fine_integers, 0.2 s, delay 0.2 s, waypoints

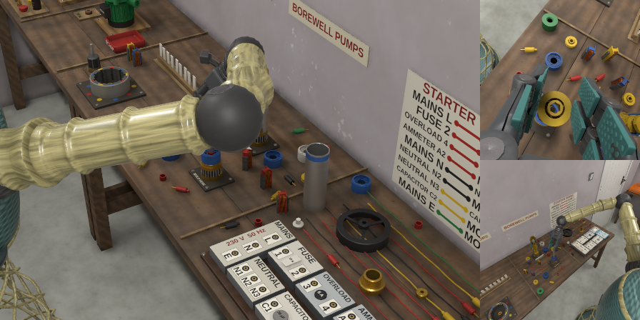R 674 -187 249, -1 61 -79, 100 1 -1, 38. Base. Camera -387 -1409 1248, 56 58 -59, 72 -70 -1
67449,-18721,24851,-18333,-18436,-6202,3789,0,0,0

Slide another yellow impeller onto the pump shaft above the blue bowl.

67417,-18791,22065,-18339,-18442,-6189,0,10,1,-2
